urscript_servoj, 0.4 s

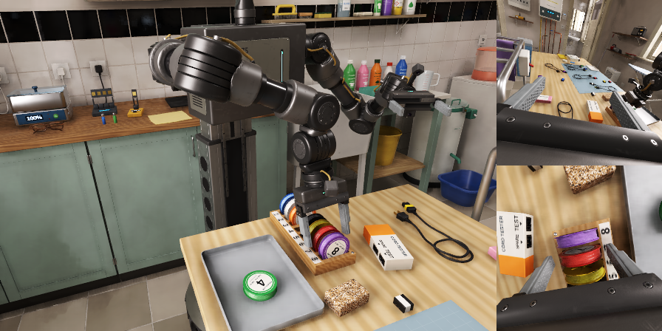R joints 96 14 -115 101 -63 -14 8, 547 -111 57, 26 2 -96, -20 -98 -7, 88. L joints 5 39 15 137 -50 -17 -108, 505 265 271, 81 -58 -7, -58 -81 2, 110. Torso joints 722. Base. Camera 984 -585 509, -78 48 -40, 54 84 -3
servoj([1.6721, 0.2484, -2.0112, 1.7713, -1.1079, -0.2504, 0.1455]) # right
rq_move(50) # right
servoj([0.0950, 0.6880, 0.2562, 2.3949, -0.8651, -0.2977, -1.8899]) # left
rq_move(0) # left
set_torso([0.722])
set_base([0.000, 0.000, 0.0000])

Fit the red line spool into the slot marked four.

servoj([1.6440, 0.2445, -2.0212, 1.7401, -1.0893, -0.2660, 0.1198]) # right
servoj([0.0968, 0.6869, 0.2544, 2.3921, -0.8652, -0.2975, -1.8920]) # left
set_base([0.000, 0.000, 0.0002])
